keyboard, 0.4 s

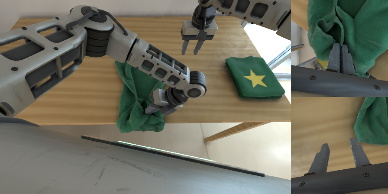R 191 380 427, 0 100 0, -100 0 0, 42. L 15 462 185, -59 81 -5, 81 59 6, 3. Base. Head 11 62. Camera 502, 0 88 47, 100 0 0

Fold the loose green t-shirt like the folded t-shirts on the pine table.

L> d1 f2 x3
